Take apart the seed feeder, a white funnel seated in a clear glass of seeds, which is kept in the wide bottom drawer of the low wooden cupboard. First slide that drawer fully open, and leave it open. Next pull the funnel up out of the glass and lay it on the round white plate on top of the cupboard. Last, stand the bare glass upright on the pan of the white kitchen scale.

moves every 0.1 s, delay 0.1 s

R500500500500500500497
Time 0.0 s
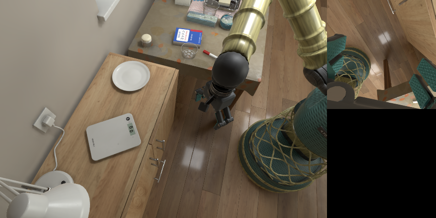C562 R540653329501600500455500589112e597587434

R501511498501499501500
R503527495502497503494
R505542492503495504500e492504492
R505548491504494504496e489506489
R504552492504495504500e488506486
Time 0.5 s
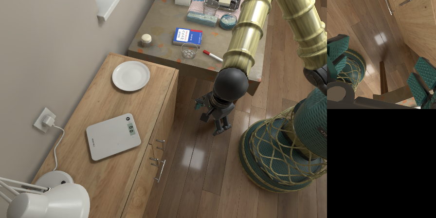C562 R542673325495600505449493586102e593589430

R503553492503495505500e488506484
R502552492503494505497e487507482
R501552492503495504495e486508480
R500553493503495504500e485509478
R499553493503495504497e484510476
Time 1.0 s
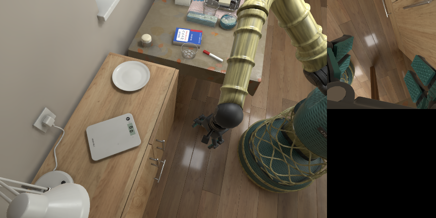C562 R542699322487599511442484580097e585593419

R498552493502495504500e484511474
R497552494502496504495e484513473
R495552495503495505500e484514470
R494553495504493506496e485514464
R493553495505491507500e486515460
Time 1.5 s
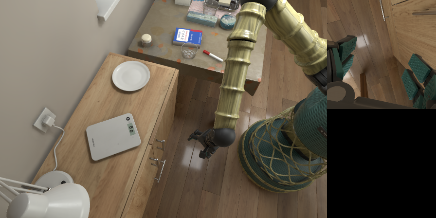C562 R540729319478596515436474572084e576600402

R492552495505491507496e486518460
R491551495505493506500e486520460
R489552496504493506496e486524461
R488552496504493506500e486528464
R487551497504494506497e486532466
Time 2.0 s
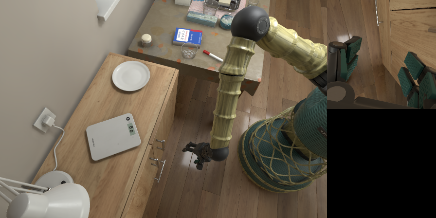C562 R534758317465591521430460559076e568613381

R487551496503494506500e487534466
R487552497503494506497e488536467
R487552497504494505500e489539469
R487551497504494505496e491541470
R486551497503494506500e492543473
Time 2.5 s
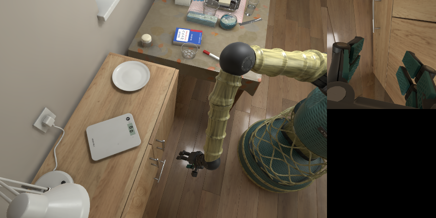C562 R527786315454586523428449548065e562634363

R486551496503494506497e494545473
R486552497504494506500e496546473
R487551497504494506496e497549476
R487551497504494505500e499549478
R486552497503494505497e501552479
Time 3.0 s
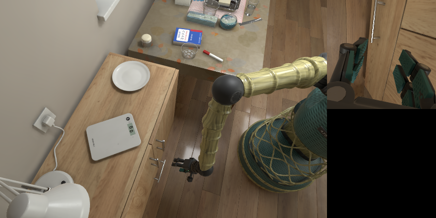C562 R520815313444579524429439535058e560660349

R486551496503494506500e503554481
R487551497504493506500
R488545498503494505500
R490535497502496504500
R493521498501497503500
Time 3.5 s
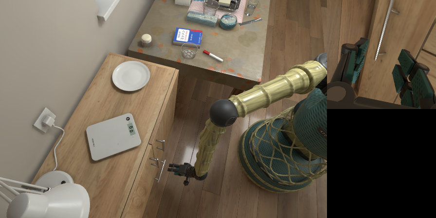C562 R513842312435573522431431523054e563686340

R497508499500498502497
R498500500500500501500
hold
hold
hold
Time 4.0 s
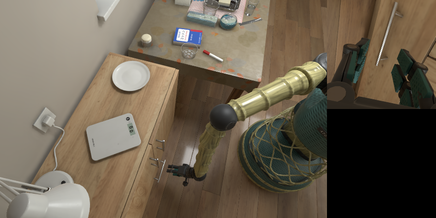C562 R513843312434572522432431523051e563689339

hold
R498501500500500500493
R489509500e500512504
R479518500500500500485e501523505
R473523500e503529503
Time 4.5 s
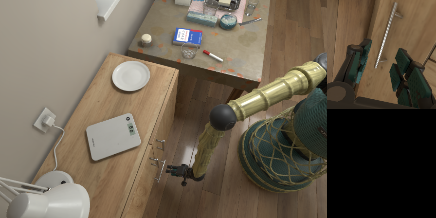C562 R508847312434572522432431523034e563694340

R473524499e505531502
R477520501e504528504
R481517502500499500497
R484516503
R486514504
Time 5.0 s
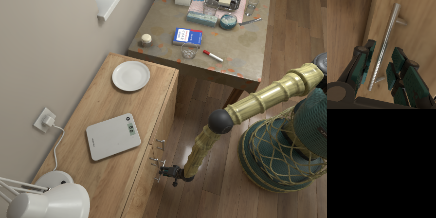C562 R495858313434572522431431522031e566708342

R492508503
R497502501
hold
R501500500500500501469
hold
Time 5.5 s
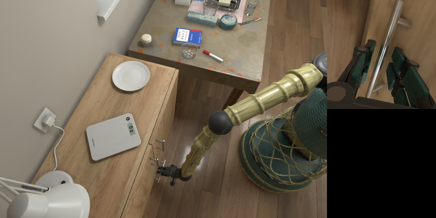C562 R493860313434572522432430522029e567711342

R500499499500500500500
hold
R498498500
hold
hold
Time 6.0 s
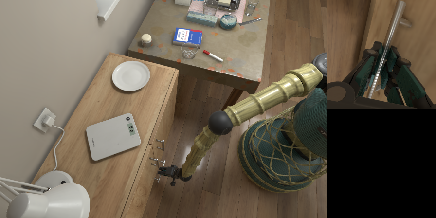C562 R494861313434572522431431522011e567712342

R515498495
R532498489
R550498484
R555498482e504489485
R553498483
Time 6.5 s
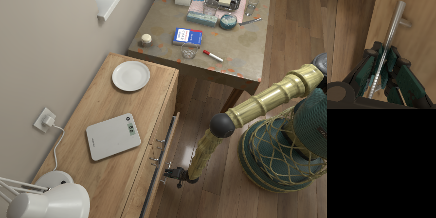C562 R510861308433571521432430522011e568708336

R551498483
R553498483
R554498482e509496482
R554498483e509497484
R553498483e510498483
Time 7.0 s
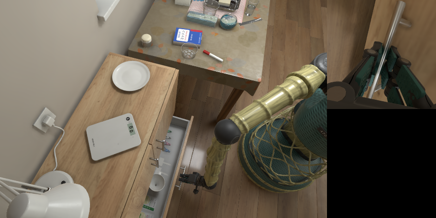C562 R536861299433571521432430522011e572706327

R553497483e511499482
R553497483
R549497484
R543497486
R535497489
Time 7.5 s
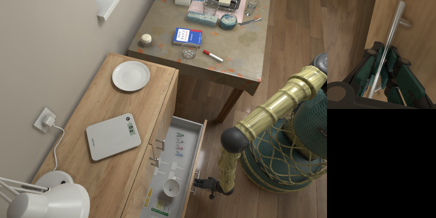C562 R559861292433571522432430522011e579708318

R528497491
R525497492
R524497492e504500495
R518497495
R509497497
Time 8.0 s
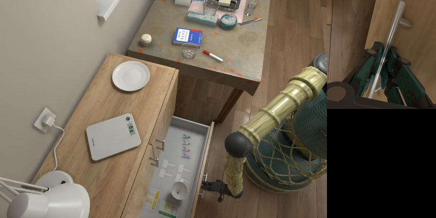C562 R569861289433571522432430522011e582709315

hold
hold
hold
hold
hold
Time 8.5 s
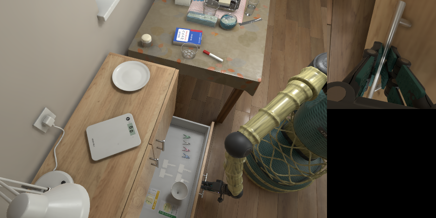C562 R569861289433571522432430522011e582709315

hold
hold
hold
hold
hold
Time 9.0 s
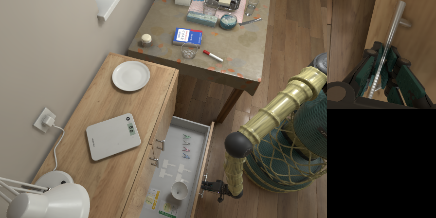C562 R569861289433571522432430522011e582709314

hold
hold
hold
hold
hold
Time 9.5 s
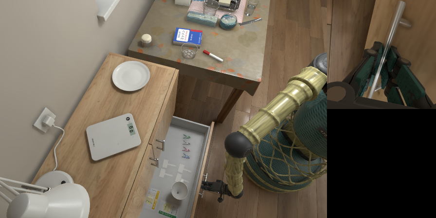C562 R569861289433571522432430522011e582709314

hold
hold
hold
hold
hold
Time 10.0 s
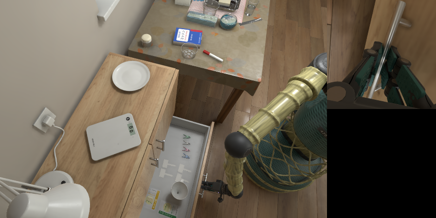C562 R569861289433571522432430522011e582709314

hold
hold
hold
hold
hold
